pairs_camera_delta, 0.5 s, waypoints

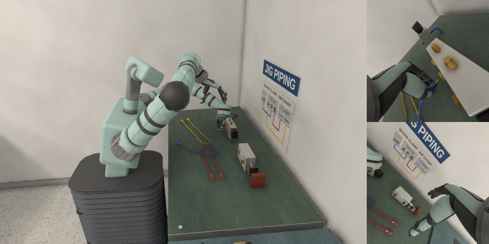R 133 -95 1034, 5 89 45, 100 -7 2, 81, tips 13 -10 103, 18 89 104, 3 90 105. L 247 43 1530, 5 90 44, 16 42 -89, 9, tips 12 -28 104, 16 -49 106, 3 -50 104. Base. Camera 781, -5 -90 -44

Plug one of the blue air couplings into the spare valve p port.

R: position x=+0 y=+0 z=+0 | L: position x=+8 y=-1 z=-1 rotation rx=+0.4 ry=+0.0 rz=-0.1 grip=-9 thumb thumb_x=+2 thumb_y=-18 thumb_z=-7 index index_x=+0 index_y=+14 index_z=-5 middle middle_x=+0 middle_y=+4 middle_z=-1 | base forward=+0 left=+0 turn_left=+0.0
